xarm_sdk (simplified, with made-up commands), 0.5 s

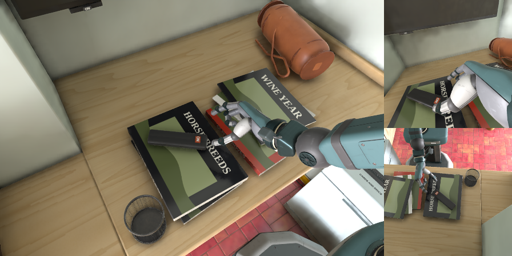R 520 114 116, 47 62 -63, 81 -58 4, 50, tips 15 3 124, 16 91 126, 6 44 74. Camera 274 377 614, 45 -35 -82, -56 -83 4
arm.set_servo_cartesian([519.9, 113.6, 116.4, 176.2, -50.9, 57.4])
arm.set_gripper_position(439)
arm.move_thumb(15.3, 2.7, 124.1)
arm.move_index(15.6, 91.0, 125.5)
arm.move_middle(6.2, 43.7, 73.9)

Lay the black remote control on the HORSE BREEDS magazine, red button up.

arm.set_servo_cartesian([515.3, 105.9, 135.3, 176.3, -50.5, 56.9])
arm.set_gripper_position(437)
arm.move_thumb(15.2, 2.3, 124.0)
arm.move_index(15.7, 90.9, 125.6)
arm.move_middle(6.2, 43.6, 73.5)
